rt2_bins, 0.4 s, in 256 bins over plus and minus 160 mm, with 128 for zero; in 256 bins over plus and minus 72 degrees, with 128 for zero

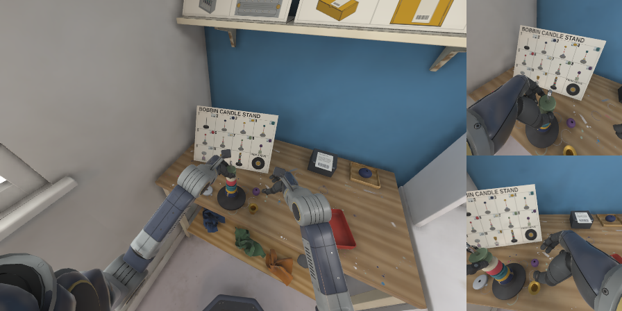R 500 -89 188, 34 55 -77, 85 -52 0, 50, tips 15 14 124, 24 79 125, 7 79 125, -10 40 65, -21 39 59. L 547 62 195, 31 -57 -76, -88 -48 0, 20, tips 15 -22 124, 15 -71 125, 6 -44 70, -10 -41 62, -21 -39 56. Base. Camera 114 8 706, 71 7 -70, 10 -100 0

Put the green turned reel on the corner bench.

0 125 128 132 128 128 128 122 128 128 128 128 128 128 128 128 128 128 128 129 128 128 128 128 129 185 128 128 128 241 128 128 128 128 128 128 128 128 125 128 128 126 128 128 126 128 128 128
